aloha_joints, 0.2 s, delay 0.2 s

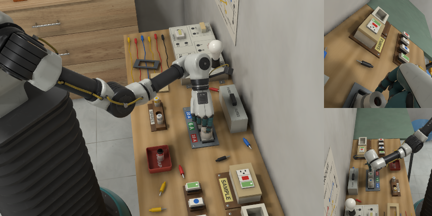R joints 33 14 56 -19 -111 122, 443 -448 67, 0 0 -100, -71 -70 0, 19, tips 15 23 125, 15 70 125, 7 45 63, -10 42 56, -22 42 51. Torso joints 423. Base. Camera -320 -1013 1093, 50 51 -70, 66 -74 -7
[0.580, 0.245, 0.983, -0.335, -1.942, 2.123, 0.20, 0.015, 0.023, 0.125, 0.015, 0.070, 0.125, 0.007, 0.045, 0.063, -0.010, 0.042, 0.056, -0.022, 0.042, 0.051, 0.423, 0.000, 0.000, 0.000]

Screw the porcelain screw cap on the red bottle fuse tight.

[0.277, 0.278, 1.422, -0.377, -1.627, 1.435, 0.29, 0.014, 0.016, 0.125, 0.015, 0.076, 0.125, 0.007, 0.043, 0.070, -0.010, 0.041, 0.062, -0.021, 0.040, 0.055, 0.423, 0.000, 0.000, 0.000]
